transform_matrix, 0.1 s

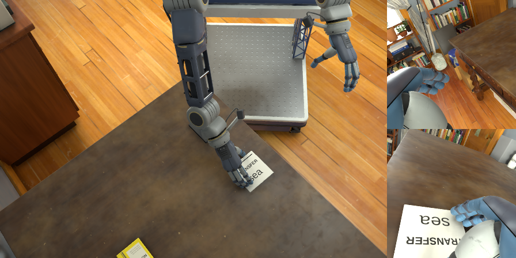R 825 -10 795, -2 49 -87, 97 21 10, 81, tips 13 -7 103, 18 88 104, 3 89 105, -11 89 102. L 639 200 1003, 38 -28 -88, -70 -71 -7, 81, tips 13 16 100, 18 -95 101, 3 -96 102, -11 -96 99. Camera 1294 -37 1911, -46 -11 -88, -9 99 -8
right matrix: -0.237 0.971 -0.016 0.825 0.845 0.214 0.490 -0.010 0.479 0.102 -0.872 0.795; gripper: 0.081; thumb: 0.013 -0.007 0.103; index: 0.018 0.088 0.104; middle: 0.003 0.089 0.105; ring: -0.011 0.089 0.102
left matrix: 0.607 -0.700 0.377 0.639 -0.645 -0.710 -0.281 0.200 0.465 -0.072 -0.883 1.003; gripper: 0.081; thumb: 0.013 0.016 0.100; index: 0.018 -0.095 0.101; middle: 0.003 -0.096 0.102; ring: -0.011 -0.096 0.099

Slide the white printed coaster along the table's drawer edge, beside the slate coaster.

right matrix: -0.237 0.971 -0.011 0.825 0.844 0.212 0.493 -0.013 0.481 0.107 -0.870 0.802; gripper: 0.078; thumb: 0.012 -0.005 0.104; index: 0.018 0.087 0.105; middle: 0.003 0.087 0.105; ring: -0.011 0.088 0.102
left matrix: 0.607 -0.700 0.376 0.639 -0.645 -0.710 -0.281 0.200 0.464 -0.072 -0.883 1.003; thumb: 0.013 0.017 0.100; index: 0.018 -0.096 0.101; middle: 0.003 -0.097 0.102
